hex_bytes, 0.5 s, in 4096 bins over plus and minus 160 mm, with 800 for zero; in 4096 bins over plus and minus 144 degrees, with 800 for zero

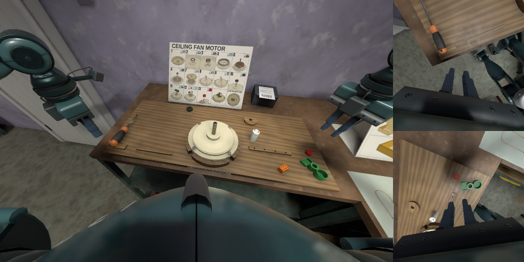R 399 285 262, 0 100 0, 41 0 -91, 20. L -303 290 262, 0 100 0, 71 0 -71, 20. Base. Head 0 48. Camera 463, 0 74 67, 100 0 0

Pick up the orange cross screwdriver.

800800800800800800D25800800800800800800D0F800800779800800
